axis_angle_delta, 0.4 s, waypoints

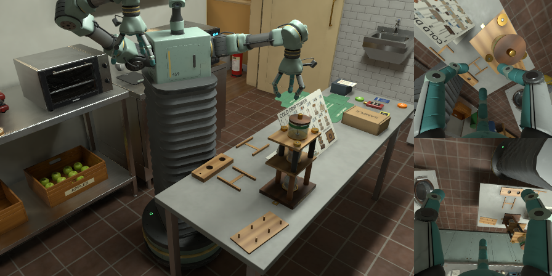R 363 -268 607, 0 0 -100, 0 100 0, 142, tips 0 -82 147, 71 41 147, -71 41 147. L 538 287 442, 1 2 -100, 96 26 2, 60, tips 0 38 147, 33 -19 147, -32 -19 147. Base. Camera 1613 -507 1001, -80 33 -51, 38 92 -1

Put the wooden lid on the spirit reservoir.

right position: 0.1 0.0 0.0
left position: -3.0 -0.4 1.1; rotation: 0.41 0.91 -0.07 0.8; gripper: 6.0; thumb: 0.0 0.0 0.0; index: 0.0 0.0 0.0; middle: 0.0 0.0 0.0
base: 0.0 0.0 0.0
